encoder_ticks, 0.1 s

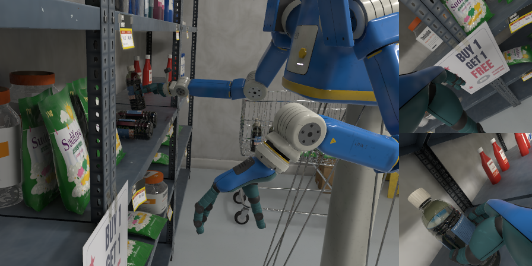R joints 5 35 18 71 2 -14 117, 615 -639 108, 96 13 -24, 11 -99 -9, 53, tips 14 14 125, 20 82 125, 4 83 125. L joints -19 25 23 118 39 -71 -12, 396 431 38, 0 0 -100, -100 0 0, 96, tips 15 12 123, 21 -106 124, 4 -106 125. Torso joints 740. Base. Camera 550 1051 384, -13 -96 -26, -99 12 5
2101,2447,2249,2857,2066,1887,3376,53,14,14,125,20,82,125,4,83,125,1831,2335,2306,3393,2497,1244,1914,96,15,12,123,21,-106,124,4,-106,125,740,0,0,2048

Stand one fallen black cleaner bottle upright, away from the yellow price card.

2160,2376,2347,2731,1992,2083,3350,39,19,42,118,21,62,122,4,72,123,1830,2335,2307,3392,2498,1245,1912,96,15,12,123,21,-106,124,4,-106,125,740,0,0,2048
